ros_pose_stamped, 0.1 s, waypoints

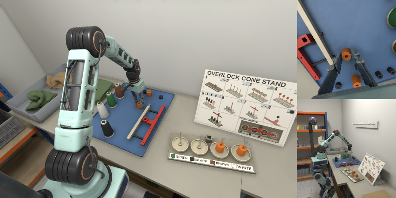R 559 29 45, 0 0 -100, 29 96 1, 32. Base. Camera -94 -318 757, 67 29 -68, 29 -95 -11
pose: {position: {x: 0.5588, y: 0.0289, z: 0.0447}, orientation: {x: 0.147, y: 0.989, z: 0.003, w: 0.000}}
gripper: {position: 0.0317}
base: {forward: 0.0000, left: 0.0000, turn_left: 0.000}

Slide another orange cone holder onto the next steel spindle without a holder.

pose: {position: {x: 0.5571, y: 0.0262, z: 0.0557}, orientation: {x: 0.148, y: 0.989, z: 0.001, w: 0.001}}
gripper: {position: 0.0267}
base: {forward: 0.0000, left: -0.0003, turn_left: 0.000}
